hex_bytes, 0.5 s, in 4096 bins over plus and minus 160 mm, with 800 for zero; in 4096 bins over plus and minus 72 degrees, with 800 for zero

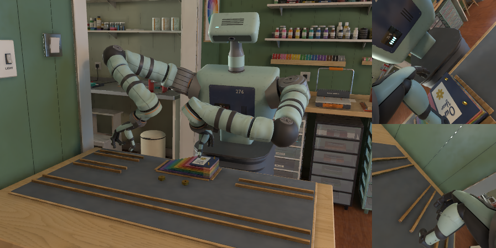R -229 392 1174, -5 100 3, -92 -5 39, 40, tips 14 7 100, 14 77 103, 4 41 83. L 78 396 1159, -3 100 3, -38 2 -92, 81, tips 13 25 94, 18 -104 95, 3 -104 96. Base. Camera 1267, 0 24 97, 100 -2 0

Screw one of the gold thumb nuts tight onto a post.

8008008008008008000007E07967F184482D7FB80896583E800800800800800800000800800800800800800800800800800800800
